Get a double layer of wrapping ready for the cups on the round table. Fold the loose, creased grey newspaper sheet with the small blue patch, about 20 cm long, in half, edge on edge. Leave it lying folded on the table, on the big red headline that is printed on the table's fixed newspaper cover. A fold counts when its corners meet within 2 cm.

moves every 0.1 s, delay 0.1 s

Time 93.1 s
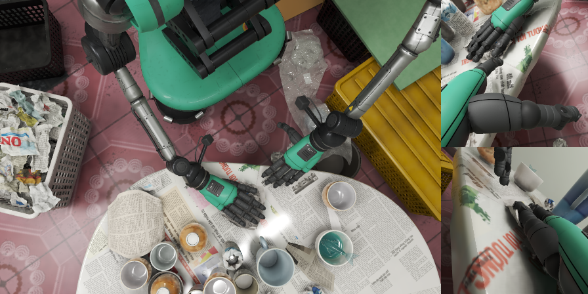C582 R513755249535591479578459453030t553603577i527642598m504653602r482644598l460623585e430683328 L549738282494599516563491577096t583492603i526359600m505349605r483358601l463383592e600628344

R479462513511502510500t502501498i500501499l500500501e483490518 L518489510501493500500
R468466515512503513500e487492525 L514495507501495501500
R462470518512504513500t501500498i499501499 L510497505500496500500
R459477519512504513500t502500499l500500499 L504500503500498500500
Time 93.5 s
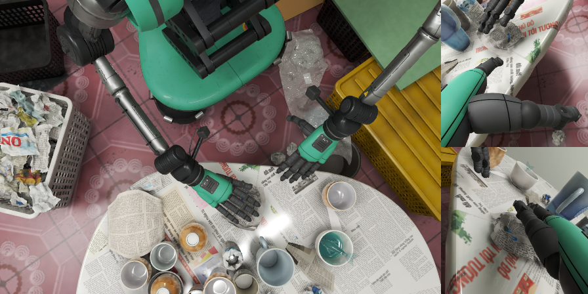C582 R505742253523597489581475447030t555604575i527644597m504653602r482645598l460624584e424680334 L556734285493598516556490583096t583492603i526359600m505349605r483357600l463383592e603623346

R460481517512503512500t500500499
R465487515510501510500
R471490512508501508500l500501499
R482495508505501506500
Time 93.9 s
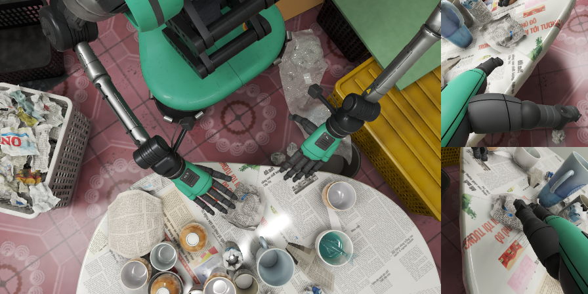C582 R487733261505600504581498441030t555604574i527644597m504653602r482645598l460622587e415673339 L557734286493598516554491584096t583492603i526359600m505349605r483357600l463383592e603622346

R493498504l500502498
R499500501l500502498
hold
hold
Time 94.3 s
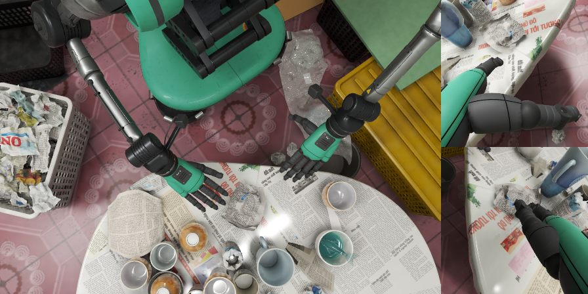C582 R484732262501600507580503440030t555604574i527644597m504653602r482645598l460624584e414673339 L557734286493598516554490583096t583492603i526359600m505349605r483357600l463383592e603622346

R506510503496505500500
R513520506491510500500l500499500
R517526509487512502500
R517526508486512504500l500499501e534510535
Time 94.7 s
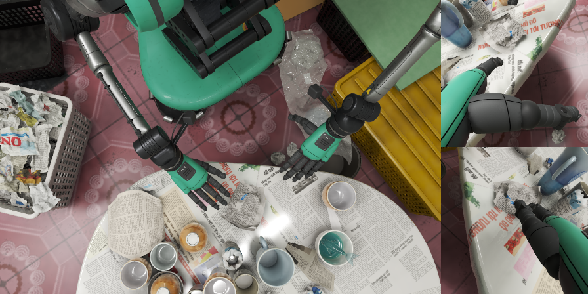C582 R488739264501600497573497432030t555604574i527644597m504653602r482645598l460623584e422676348 L556734286493598516554490583096t583492603i526359600m505349605r483357600l463383592e603622346

R517526507486512506500e537508532
R516525506487511506500e540507528
R511521504491507504500e528506517
R505518502e511504503
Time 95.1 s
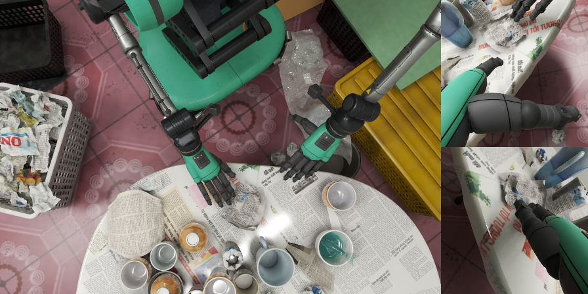C582 R493748265493598481563489423030t555604574i527644597m504653602r482645598l460623585e435679359 L557734286493598516554490583096t583492603i526359600m505349605r483357600l463383592e603622346

R501514500e499502495
R499512501e497501494
R499509501501500501500i501498503e498501495
Ri501497503
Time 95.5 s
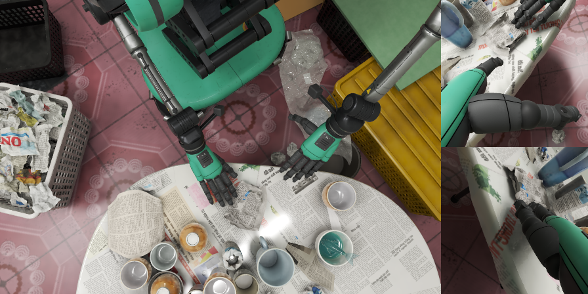C582 R494752265493597479563487423032t555604574i526646594m504656599r482645598l460623585e435679357 L556734286493598516554490583096t583492603i526359600m505349605r483357600l463383592e603622346

Ri501496505m501497504
R499501501m501496505
R498490501i501495506e489498495
R497479499i501494506m501495505e477495488
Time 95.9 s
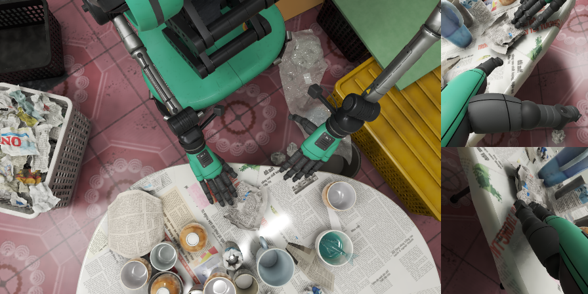C582 R493751265493597479563488423030t555604574i527644597m504654602r482645598l460623585e433679357 L557734286493598516554490583096t583492603i526359600m505349605r483357600l463383592e603622346

R495475491i500497503m501498502e473495480
R492481484i500501498m500501499e478497477
R491493481i500503497m500502498
R492504483
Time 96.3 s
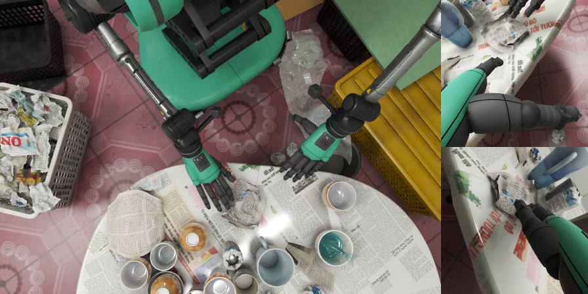C582 R491744260492598480563489423029t555604574i527642598m505653603r482645598l460623585e425678349 L556734286493598516554490583096t583492603i526359600m505349605r483357600l463383592e603622346

R495513489
R497517496
R499519500
R500517500
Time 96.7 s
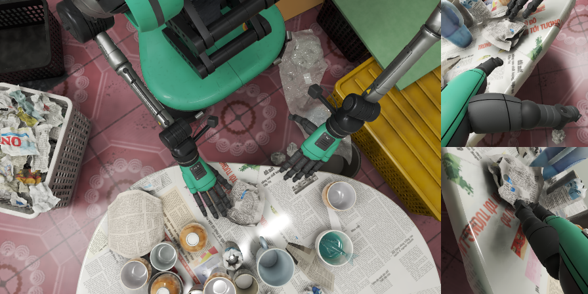C582 R489750257492598480563489423030t555604574i527645595m504653602r482645598l460623585e425679346 L557734286493598516554490583096t583492603i526359600m505349605r483357600l463383592e603622346

R500512501
hold
Ri500497503
R499502501i500496504m501496504
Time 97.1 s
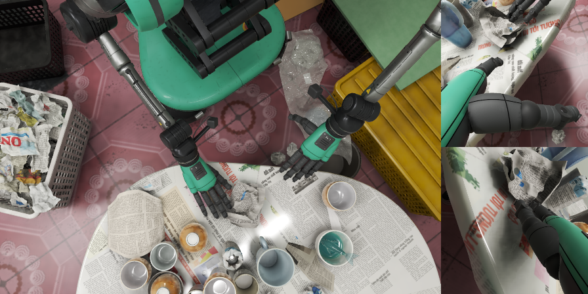C582 R490752257494597479563487423032t555604574i526646594m504656599r482645598l460623585e426679346 L556734286493598516554490583096t583492603i526359600m505349605r483357600l463383592e603622346

R499491501i500496505m501496505
R498478501i501496505m501496505
R499464500506498500500m501497504
R500458502509497499500i500501499m500500499
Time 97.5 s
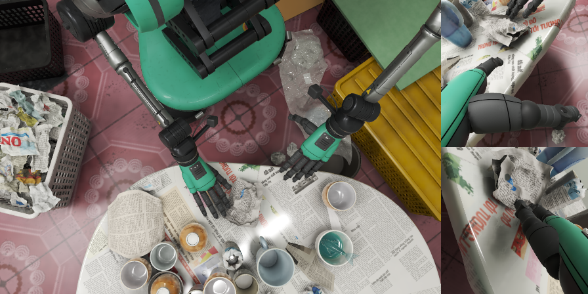C582 R489745257493598482563490423028t555604574i527642599m505652604r482645598l460623585e423678345 L557734286493598516554490583096t583492603i526359600m505349605r483357600l463383592e603622346

R500470501507498499500m500501498
R500487501m500502498
hold
hold
